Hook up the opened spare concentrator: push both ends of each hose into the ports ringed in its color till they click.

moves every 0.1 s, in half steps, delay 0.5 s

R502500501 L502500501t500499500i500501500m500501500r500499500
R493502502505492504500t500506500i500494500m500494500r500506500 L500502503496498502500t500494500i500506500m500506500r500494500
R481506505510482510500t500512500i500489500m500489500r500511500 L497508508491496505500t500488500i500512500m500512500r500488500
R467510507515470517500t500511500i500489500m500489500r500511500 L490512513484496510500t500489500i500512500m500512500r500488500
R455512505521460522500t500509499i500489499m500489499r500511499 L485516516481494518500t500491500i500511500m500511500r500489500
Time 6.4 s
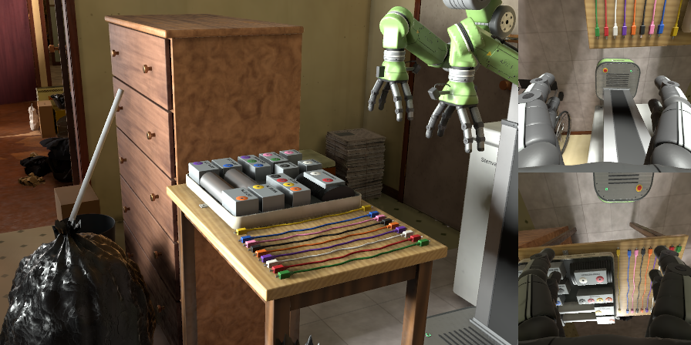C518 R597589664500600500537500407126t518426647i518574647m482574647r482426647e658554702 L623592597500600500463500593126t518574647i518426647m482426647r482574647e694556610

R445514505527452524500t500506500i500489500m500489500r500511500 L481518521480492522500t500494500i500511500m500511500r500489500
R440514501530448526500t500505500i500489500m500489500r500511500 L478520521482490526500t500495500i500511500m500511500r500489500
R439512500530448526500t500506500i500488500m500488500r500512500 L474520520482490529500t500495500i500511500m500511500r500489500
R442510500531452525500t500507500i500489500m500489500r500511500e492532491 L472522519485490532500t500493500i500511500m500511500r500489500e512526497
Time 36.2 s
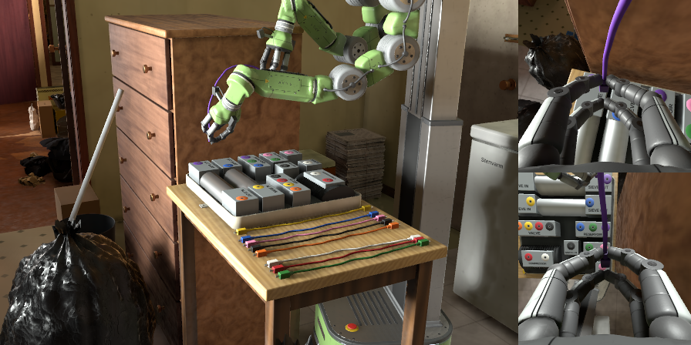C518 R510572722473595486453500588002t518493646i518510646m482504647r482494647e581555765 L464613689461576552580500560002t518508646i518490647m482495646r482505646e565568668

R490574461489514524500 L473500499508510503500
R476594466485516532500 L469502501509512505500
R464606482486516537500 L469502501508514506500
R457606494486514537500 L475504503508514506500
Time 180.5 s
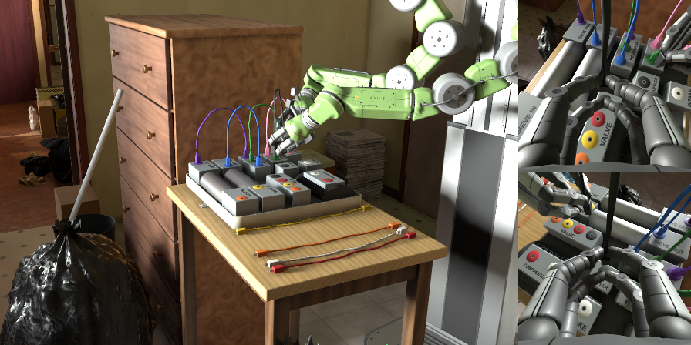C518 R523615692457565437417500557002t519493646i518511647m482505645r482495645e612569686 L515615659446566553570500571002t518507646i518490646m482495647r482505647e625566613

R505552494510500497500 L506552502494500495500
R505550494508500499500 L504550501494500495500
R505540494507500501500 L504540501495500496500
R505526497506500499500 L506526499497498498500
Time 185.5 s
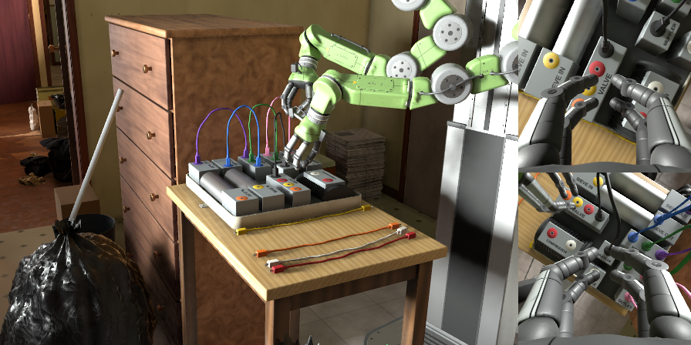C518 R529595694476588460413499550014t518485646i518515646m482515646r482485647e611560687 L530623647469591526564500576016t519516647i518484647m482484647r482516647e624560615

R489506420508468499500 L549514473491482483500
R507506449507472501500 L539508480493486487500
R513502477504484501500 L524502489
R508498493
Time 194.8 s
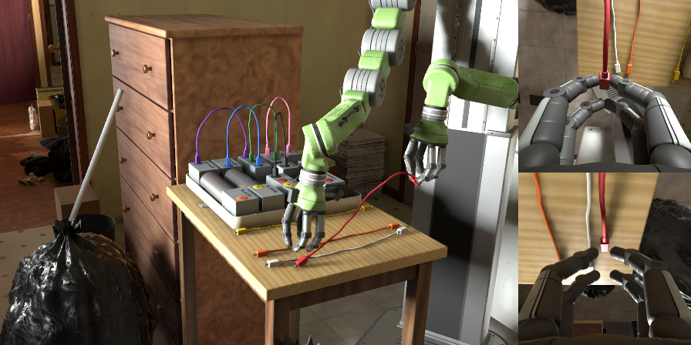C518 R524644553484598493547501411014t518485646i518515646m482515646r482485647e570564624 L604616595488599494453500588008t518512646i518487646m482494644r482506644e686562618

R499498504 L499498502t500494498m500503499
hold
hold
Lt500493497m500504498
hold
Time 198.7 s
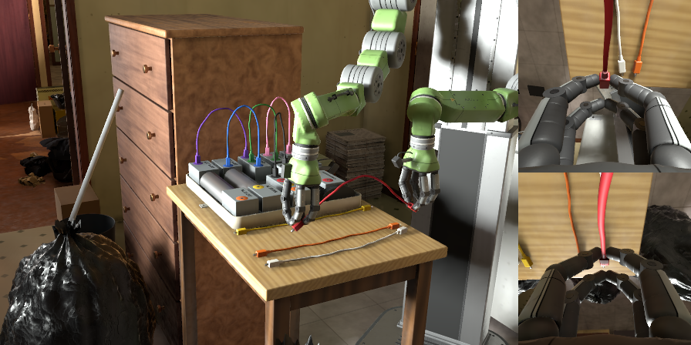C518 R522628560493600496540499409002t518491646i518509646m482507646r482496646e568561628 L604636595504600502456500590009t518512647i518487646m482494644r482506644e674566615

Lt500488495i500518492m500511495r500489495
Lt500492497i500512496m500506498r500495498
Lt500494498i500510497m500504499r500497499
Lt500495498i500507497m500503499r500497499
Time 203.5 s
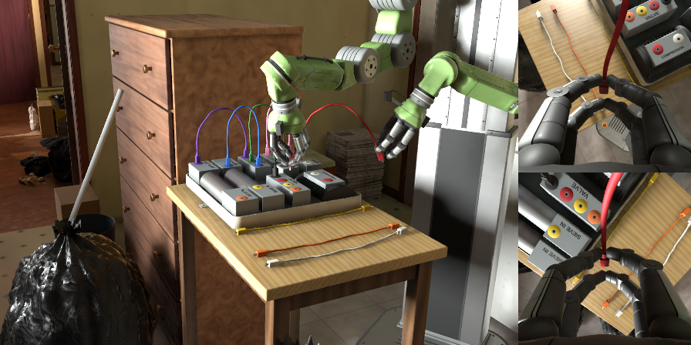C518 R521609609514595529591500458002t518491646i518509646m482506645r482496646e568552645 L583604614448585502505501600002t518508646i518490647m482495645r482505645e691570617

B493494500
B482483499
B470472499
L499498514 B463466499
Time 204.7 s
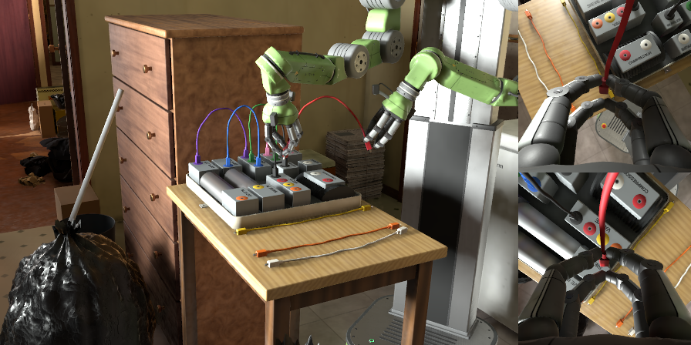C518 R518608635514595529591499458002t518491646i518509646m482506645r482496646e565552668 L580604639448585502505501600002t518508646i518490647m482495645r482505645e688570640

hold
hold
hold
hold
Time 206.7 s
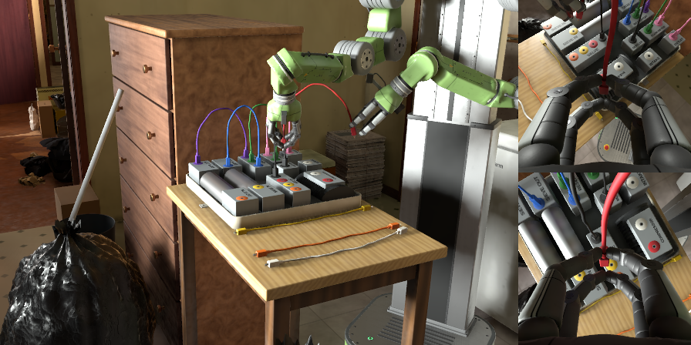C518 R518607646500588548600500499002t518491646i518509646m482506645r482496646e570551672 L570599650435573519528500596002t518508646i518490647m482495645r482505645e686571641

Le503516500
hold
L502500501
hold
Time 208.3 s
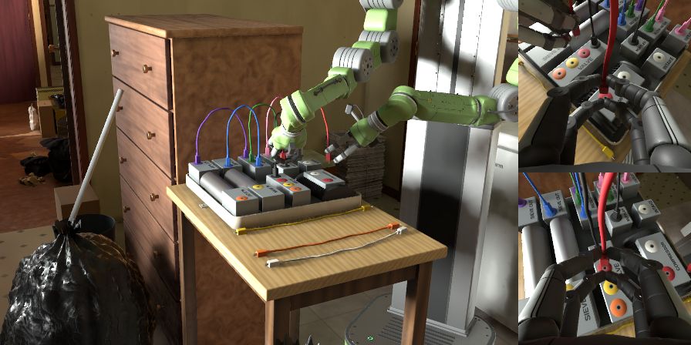C518 R518619648491569571599500513002t518491646i518509646m482506645r482496646e568555663 L555619651432567531541500591002t518508646i518490647m482495645r482505645e674577641

R503510500 L502510501
R501510498498500499500 L503510500500500497500
R502506497488500499500 L506506499496500489500
R502498494478500498500 L507500498492500481500e478498498
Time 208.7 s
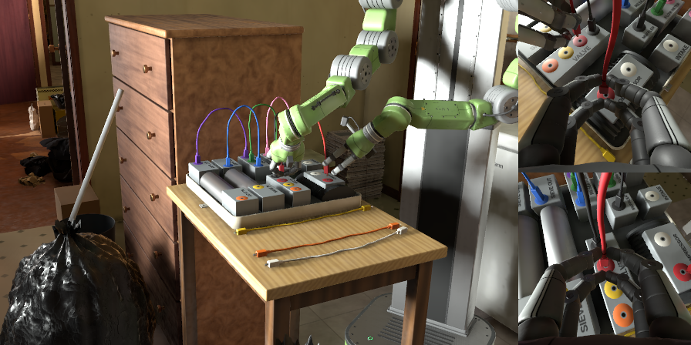C518 R517628649491570571599499513002t518491646i518509646m482506645r482496646e567560664 L554628652435570529541501591002t518508646i518490647m482495645r482505645e672578641

R504498495472500496500 L508498499489500476500
R504500495471500495500 L507498498487500474500
R502502497471500495500 L504500498487498474500
R501506498472500496500 L503506500489498476500
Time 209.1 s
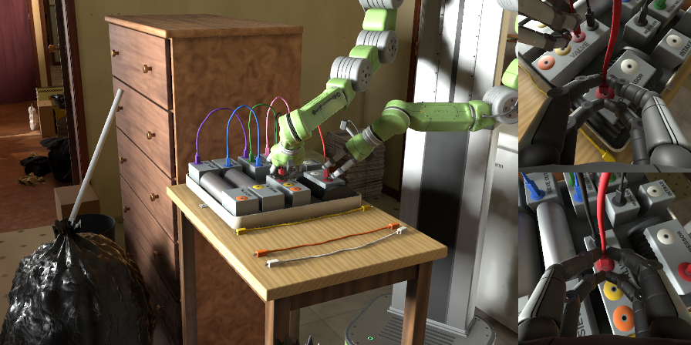C518 R518631649491571570599499513002t519491646i518509646m482506645r482496646e567561663 L554631652435571528542501591002t518508646i518490647m482495645r482505645e671578641

R502518501481500498500 L503516500492500481500
R503530502 L504528498
R503538502 L505536497
R503538502 L508542496
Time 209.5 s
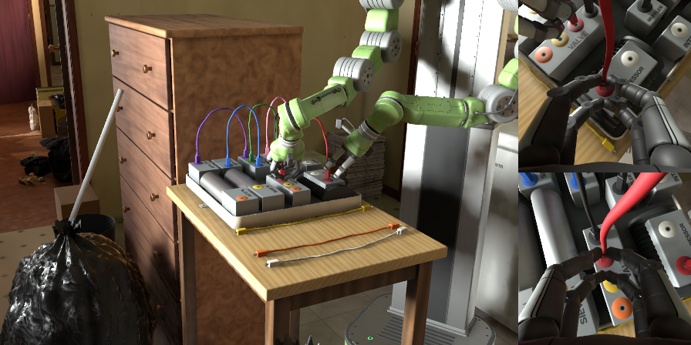C518 R518630648493581558599499513002t519492645i518509646m482506645r482496646e570562670 L556631651446581523542501591002t518508646i518490647m482495645r482505645e666577641

R504542501 L510546497
R504546501 L507544498
hold
R503542500 L505542497
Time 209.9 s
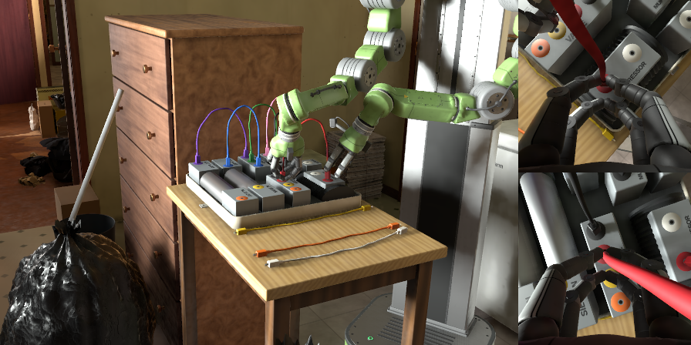C518 R518632647494588547599500513001t519492645i518510645m482506645r482496646e572564674 L556631651455587519541502591001t519507646i518490647m482495645r482505645e660576641

R503530500 L505528497
R501514498 L502512497
R500502497 L501502498
R500494497 L500494500
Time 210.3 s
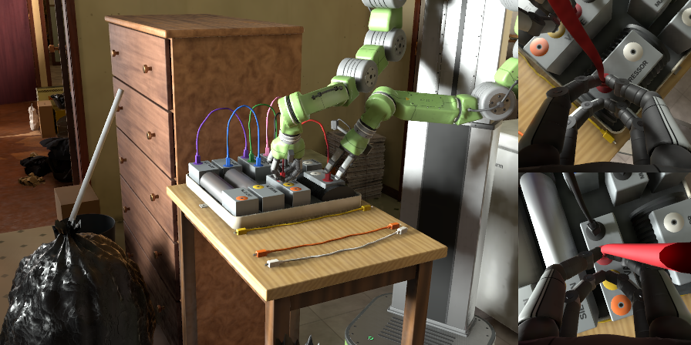C518 R518632648493587549599501514002t519492645i518510644m482506645r482496646e571564673 L556632651453586519541503591001t519507646i518490646m482495645r482505645e661576641

R501494498 L500492500
R501494498
hold
hold
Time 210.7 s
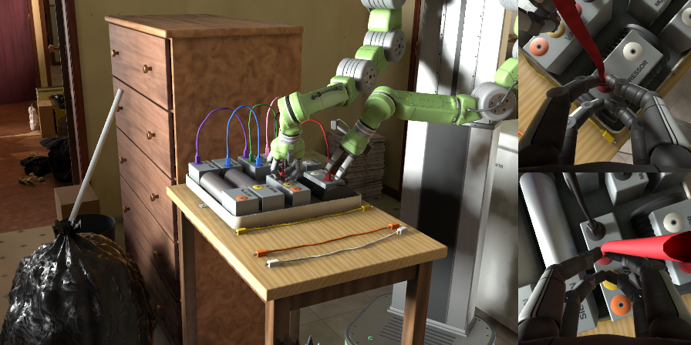C518 R518632648493587549599500514002t519492645i518510644m482506645r482496646e571564673 L556632651454587519541502591001t519507646i518490646m482495645r482505645e661576641

hold
Rt500514493i500478488m500479488r500521487 Lt500484492i500525487m500519489r500480489
R502494497t500506497i500488495m500490495r500509494 L503494500t500493496i500513493m500508495r500492495
Rt500496501i500501500m500504500r500494500 Lt500504499i500499498m500494500r500506500
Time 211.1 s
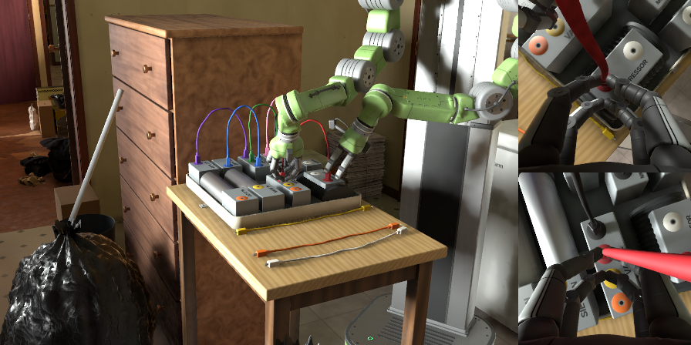C518 R518632647495588547599499513002t519492645i518510646m482506645r482496646e572564674 L556632651457588518542501591001t519508646i518491647m482495645r482505645e660576641

R502490494t500493501i500505501m500508501r500489501 L507490498t500508500i500494499m500490501r500511501
R503476480t500493501i500506501 L521476493t500507500i500493500
R505462461499502502500t500495501m500506501 L541468484501496498500
R501452434497506500500t500499500i500502500 L561466471499488489500i500497501m500497501
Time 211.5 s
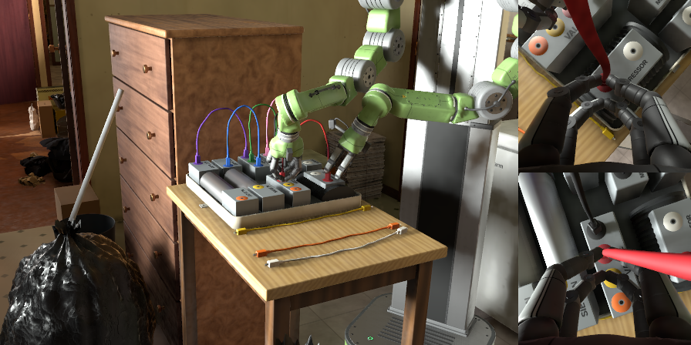C518 R518632647495588547599499513002t519492645i518510646m482506645r482496646e572564675 L556632651457588518542501591001t519508646i518490647m482495645r482505645e660575641

R496454418496508499500 L575474463495478481500t500499500
R496468433494512501500i500499500 L569496460491466473500t500499500
R502488466493514499500 L555518462490458467500
R504500488493512499500 L541522471494464469500i500501500
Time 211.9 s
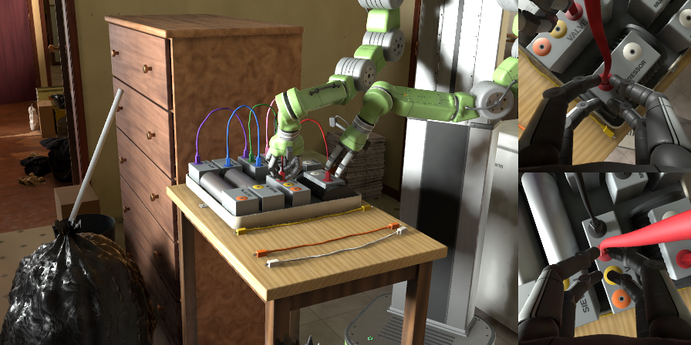C518 R518629645494588547599499513012t519486646i518514647m482512646r482488646e572562674 L557629650457588519542501591012t519515646i518486646m482487646r482513646e662575641

R501500493493510499500 L530516481496474476500e484498500
R501500496 L517508491497484488500e490502500
hold
L503500500
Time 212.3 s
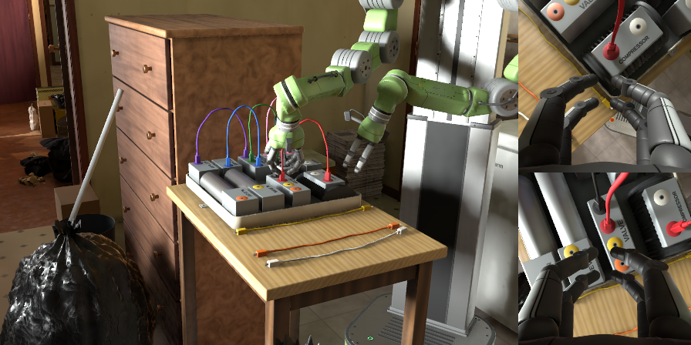C518 R517621631496589545600500508015t519485646i518515647m482515646r482485647e567555664 L570624643465593510528500596016t519516646i518483647m482484647r482516646e669573641

hold
hold
hold
B503502500
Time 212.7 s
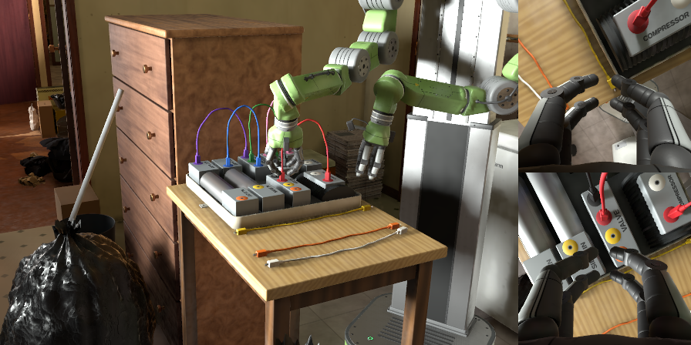C518 R518621629500591541600500501014t519485646i518515647m482515646r482485647e565554663 L577628638479598502508500600015t519516646i518484647m482484647r482516646e667572641

B513509500
B526518499
B534523499
B532521499
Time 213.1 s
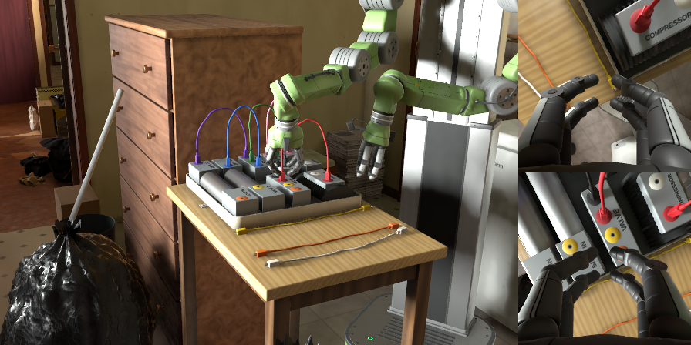C518 R518621629500591541600500501014t519485646i518515647m482515646r482485647e565554663 L577628638479598501507500600015t519516646i518484647m482484647r482516646e667572641

B520514500
hold
hold
hold
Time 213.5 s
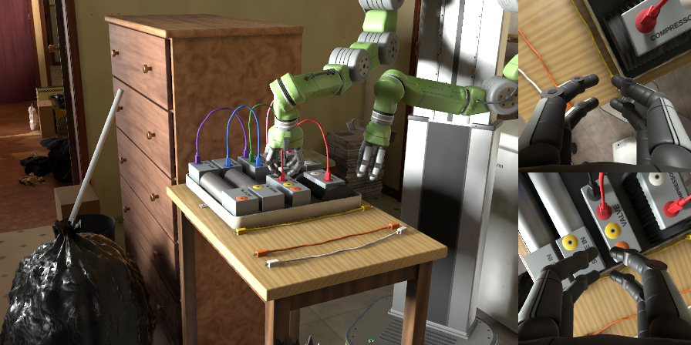C518 R518621625500592540600500501014t519485646i518515647m482515646r482485647e565554657 L577627634479598500508501600015t519516646i518484647m482484647r482516646e667572635

hold
hold
hold
hold
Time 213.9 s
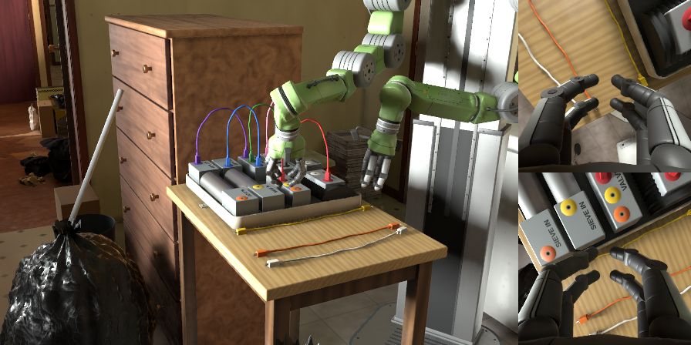C518 R518622608500591542600500501014t519485646i518515647m482515646r482485647e566554646 L577629618479598503508499600015t519516646i518484647m482484647r482516646e667572624

hold
hold
hold
R503496500497504500500 L512504497499490492500
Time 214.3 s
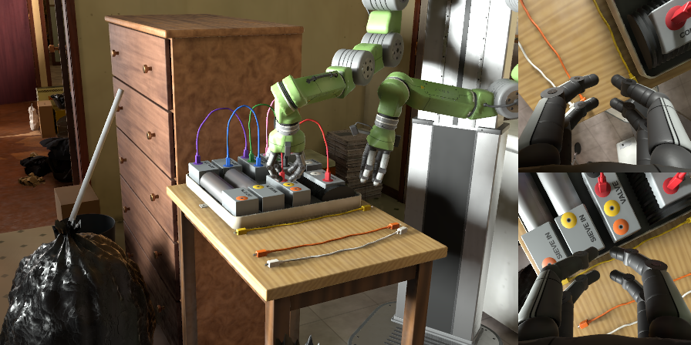C518 R518621615500591540600500501014t519485646i518515647m482515646r482485647e565554647 L577627624479598501508501600015t519516646i518484647m482484647r482516646e667572625

R501498488494508501500 L521512483499478482500
R502500478493514502500 L532520469501466473500
R501500476492516501500 L540524463503460467500
R503498477492518501500 L544526461506456464500
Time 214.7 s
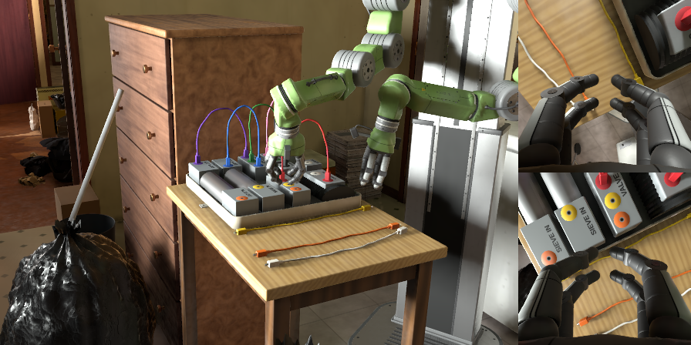C518 R518621612500591541600500501014t519485646i518515647m482515646r482485647e565554647 L577628621479598502508500600015t519516646i518484647m482484647r482516646e667572624

R503496480489518501500 L547526463507454462500
R503498480489518501500 L545526462511454463500
R503498480489518501500 L544526461516454464500
R503498480490518503500 L539530460518456464500
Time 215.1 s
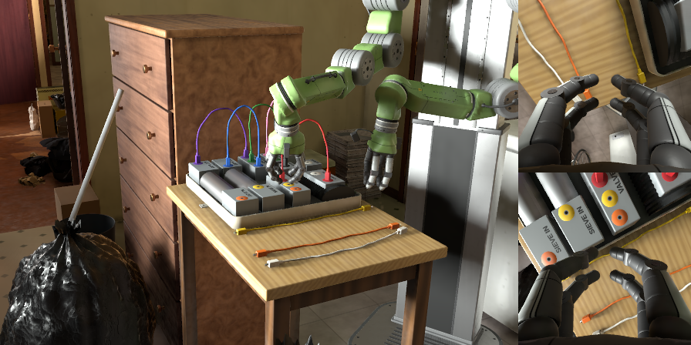C518 R518621611502592538600500495014t519485646i518515647m482515646r482485647e565554646 L581630619490600499494500600015t519516646i518484647m482484647r482516646e664571624

R503498480492516501500 L535534462520462465500
R503498487494510501500 L522534472519476469500
R502498494 L510530487517488475500
L502516497510496485500
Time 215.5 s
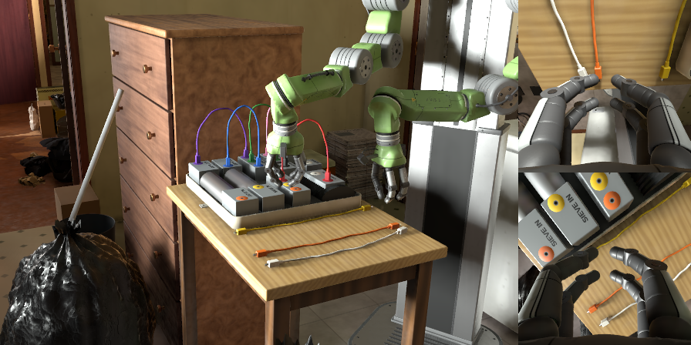C518 R518621605505595531598500483014t519485646i518515647m482515646r482485647e563552645 L591636611516599506463500593015t519516646i518484647m482484647r482516646e656567621

hold
L503500502
hold
hold
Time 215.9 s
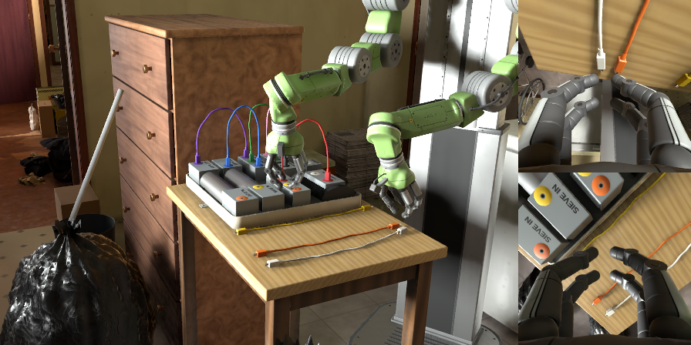C518 R518621601508596525596500472014t519485646i518515647m482515646r482485647e563552645 L598642604535590527440500580015t519516646i518484647m482484647r482516646e645564614

hold
R501500498 L500498497
R501500498
hold
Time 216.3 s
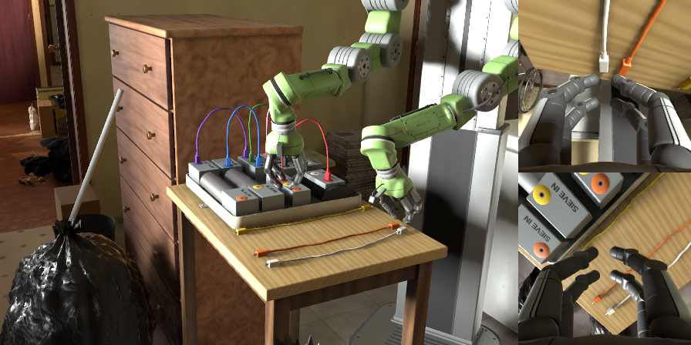C518 R518621601508597525596500472014t519485646i518515647m482515646r482485647e563552645 L598645604541586531438500579015t519516646i518484647m482484647r482516646e640563611

hold
hold
L501512498505500494500
R503498500 L501524496511500489500
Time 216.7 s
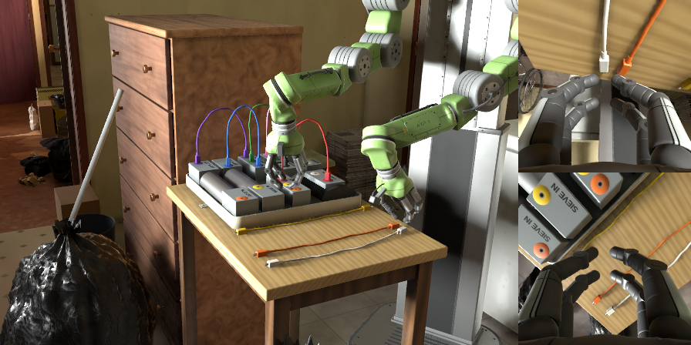C518 R518621601508597525596500472014t519485646i518515647m482515646r482485647e563552645 L598645604540586531438500579015t519516646i518484647m482484647r482516646e640564611

L501532496511500489500
L500532497506500492500
L501526498502500497500
L502516501
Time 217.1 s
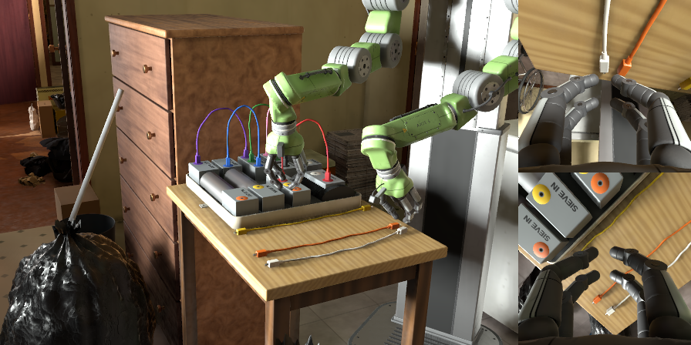C518 R518621601508597525596500472014t519485646i518515647m482515646r482485647e563552645 L598645603541586531439500579015t519516646i518484647m482484647r482516646e640563611

L503508502
hold
hold
hold
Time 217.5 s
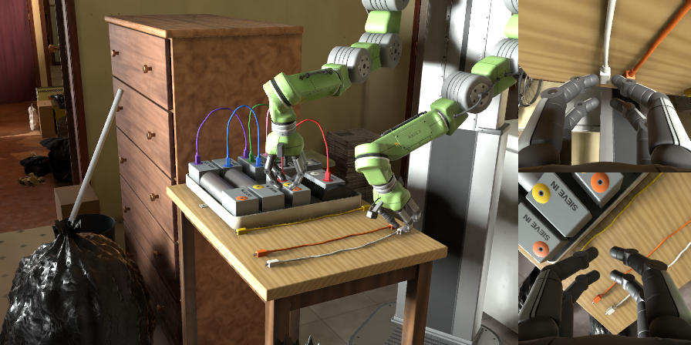C518 R518621600508597525596500472014t519485646i518515647m482515646r482485647e563552644 L598651603547580537439500579015t519516646i518484647m482484647r482516646e631564607

L504500501t500498500i500503500m500503500r500498500
R501500498 L506500502t500496500i500505500m500505500r500496500
Lt500496500
R504498498 L506500505t500498500i500502500m500504500r500496500
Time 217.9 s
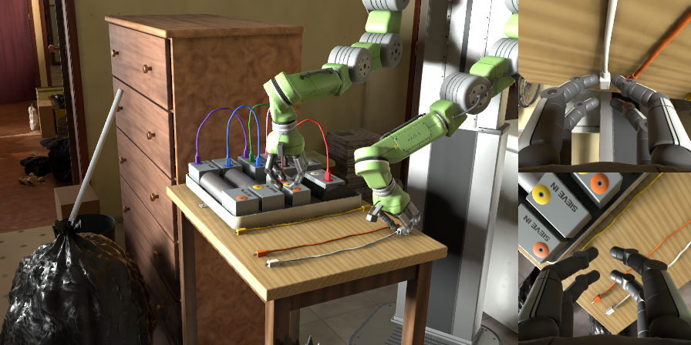C518 R519621601507597525596500472014t519485646i518515647m482515646r482485647e563552645 L598652603547580537438500579015t519516646i518484647m482484647r482516646e630564606

Lt500497499i500506498m500505498r500496499e503506502
R502500497499502502500 L506498505499500502500t500490495i500516493m500514493r500487494
R501504486495510503500 L506480502494502508500t500483492i500524488m500521488r500479489
R502510468489522504500 L504456501485504519500t500485493i500521490m500516492r500484492
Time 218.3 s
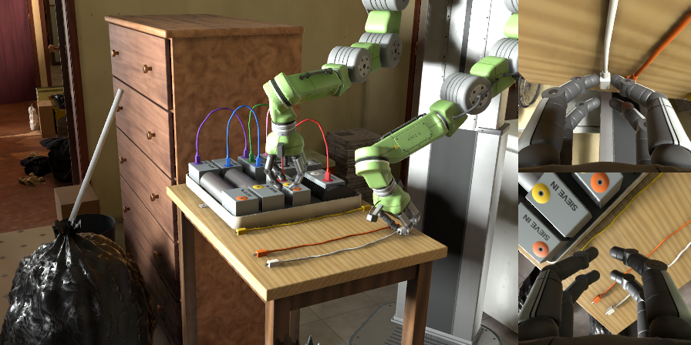C518 R518621600508597525596500472014t519485646i518515647m482515646r482485647e562552644 L598652603547580537438500579012t519514647i518486647m482487647r482514646e631564606

R504518450484532508500 L508434503479506530500t500488494i500519491m500511494r500488494
R507524437481538511500 L511420506474508536500t500485493i500522489m500515493r500485492e610500551
R507526427479544514500 L513412506473512540500t500483492i500525487m500517491r500482490e614500549
R505530420478548515500e503506490 L515414504472512542500e612502545
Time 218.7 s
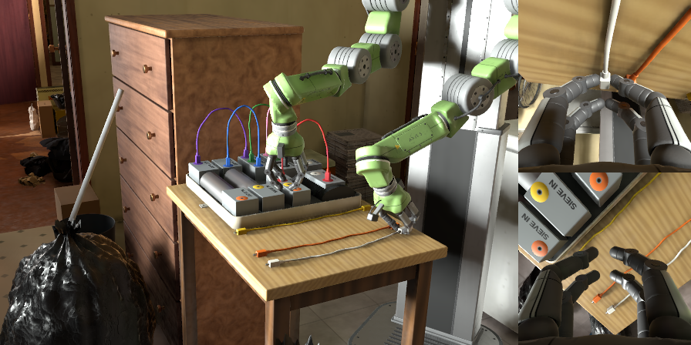C518 R518622600507597524596500471014t519485646i518515647m482515646r482485647e562552644 L598652603546581536438500579009t519512646i518487646m482495644r482507644e632565607

R504532417476548517500 L513420503472512542500
R506534415478548521500 L512426501475510539500t500484492
R507538417480548522500 L509436502480510535500
R508540419481548524500 L509446502484508530500
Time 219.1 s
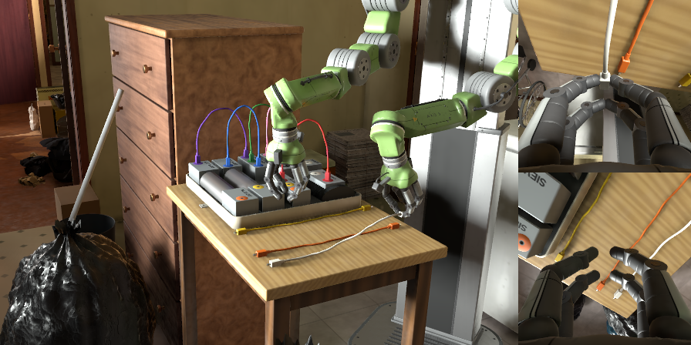C518 R519626588506599512586501450014t519485646i518515647m482515646r482485647e562553642 L599639603528594520442500582008t519512646i518488646m482495643r482506644e649565616

R509546441486538517500 L506462502488506521500
R507550465491522511500 L504478501493504509500
R504538485495510506500 L502492501498502503500
L499498502499500502500
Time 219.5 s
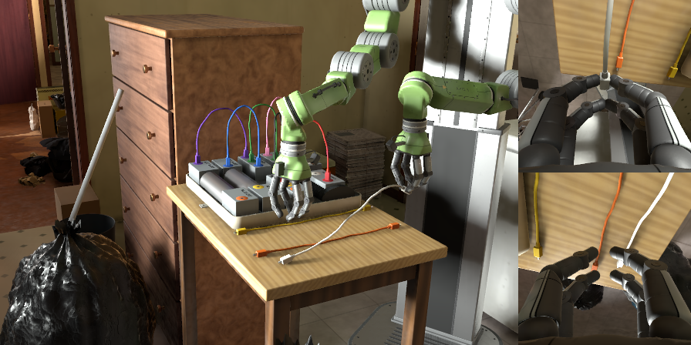C518 R519633571495600498565501424014t519485646i518515647m482515646r482485647e563554637 L600623603501600501449500586008t519512646i518488646m482496643r482506644e672565624

hold
hold
R503498502
hold
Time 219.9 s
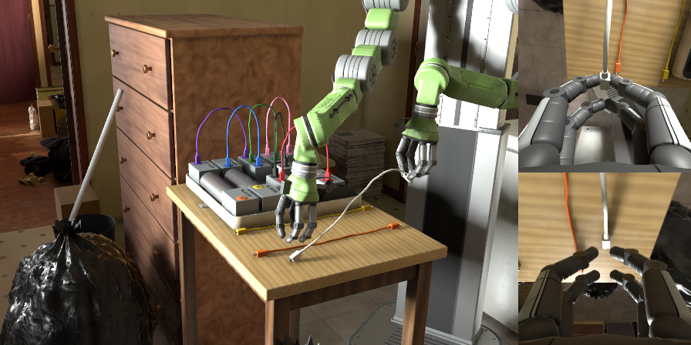C518 R520643560484599493546501411014t519485646i518515647m482515646r482485647e564556630 L601617603488599494453500588008t519512646i518488646m482496643r482506644e682565627

hold
L500500503
L502500504
hold
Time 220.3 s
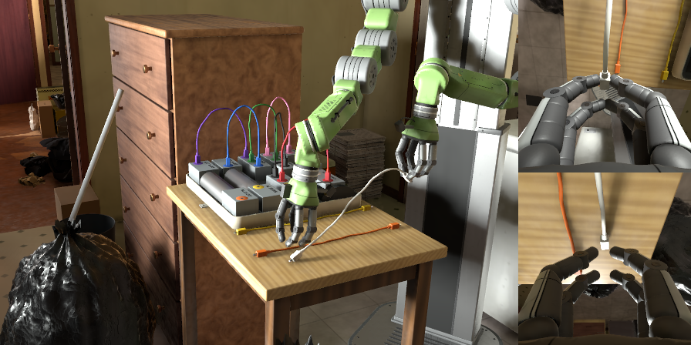C518 R520644560483598492545500411014t519485646i518515647m482515646r482485647e565556629 L601617603487599493453500588008t519512646i518488646m482496643r482506644e682565627

hold
hold
hold
R503510502499498502500
R508522503498498503500
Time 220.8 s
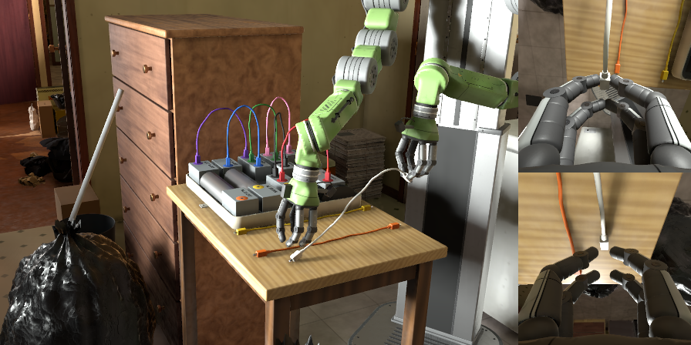C518 R520644560483598492545500411014t519485646i518515647m482515646r482485647e565557629 L601617603487599493453500588008t519512646i518488646m482496643r482506644e682565627

R511528506498498503500
R511526506
R511522506
R509516505
R506508505
